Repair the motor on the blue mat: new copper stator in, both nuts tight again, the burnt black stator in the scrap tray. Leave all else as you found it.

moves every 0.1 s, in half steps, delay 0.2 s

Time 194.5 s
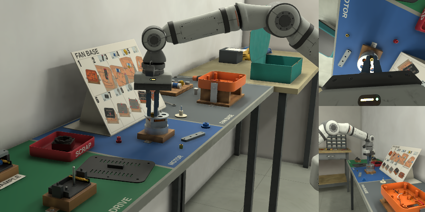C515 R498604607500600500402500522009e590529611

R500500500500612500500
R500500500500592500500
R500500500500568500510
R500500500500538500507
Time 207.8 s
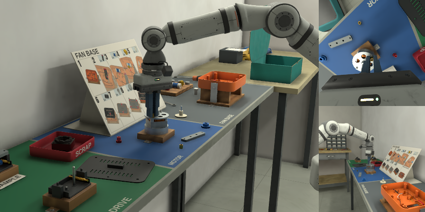C515 R498605607500600500417500445009e589529611

R500500500500596500500
R500500500500596500500
R500500500500596500500
R500500500500596500500
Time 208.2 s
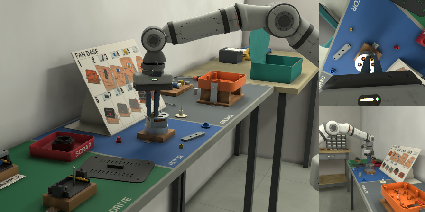C515 R498605607500600499400500493010e589529611

R500500500500596500500
R500500500501594498500
R500500500501582498500
R500500500500566500500
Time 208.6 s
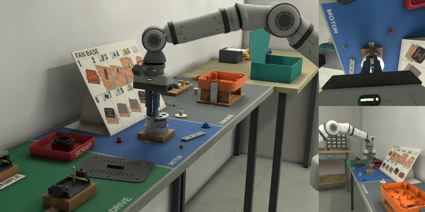C515 R498605607500600499418500557010e589529611

R500500500502540501500
hold
R500500500500504500500
hold
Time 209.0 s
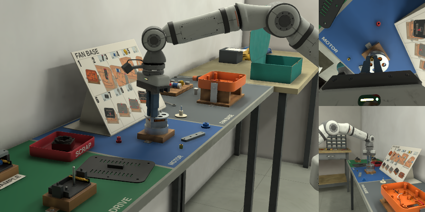C515 R498605607500600500445500583010e589529610

R500500500500502500510
R500500500500502500507
hold
hold
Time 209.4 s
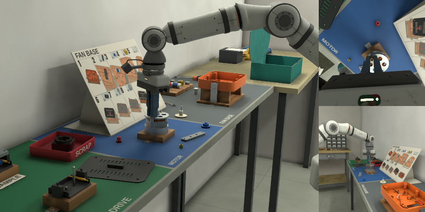C515 R498605607500600500446500584018e589529610

R500496500500498500500
R503480499500496500500
R504464498500490500500
R508464493500478500500
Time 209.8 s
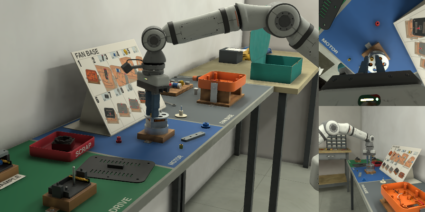C515 R498603607500600500445500583017e590529610

R513478489500468500509
R516492488500464500500
R517498487500462500500
R518500485500460500500
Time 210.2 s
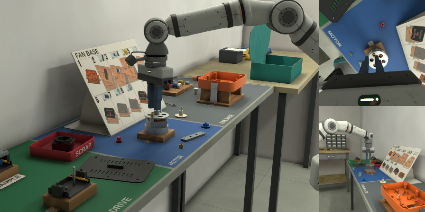C515 R500598606500600500429500571022e592525610

R519500483500460500500
R518500485498462499500
R517500487498462499500
R520502486500462500500
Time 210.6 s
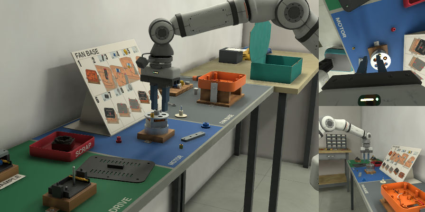C515 R504598602500600500412500547026e595522608

R521502484500462500500
R518502485500462500500
R517504487500460500500
R517502487500460500500
